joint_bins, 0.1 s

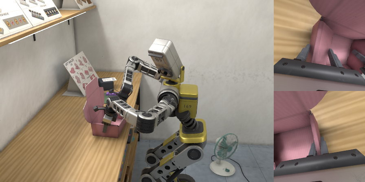R joints 112 5 -106 107 -96 76 104, 404 43 35, 41 -1 -91, -3 -100 0, 9. L joints 123 77 -117 127 -84 66 49, 398 252 56, 31 -26 -91, -3 -96 26, 61. Torso joints 231. Base. Camera -35 1635 863, 16 -91 -37, -98 -18 0

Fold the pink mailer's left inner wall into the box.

128 128 128 128 128 128 128 14 128 124 123 132 107 132 136 135 128 128 128 128
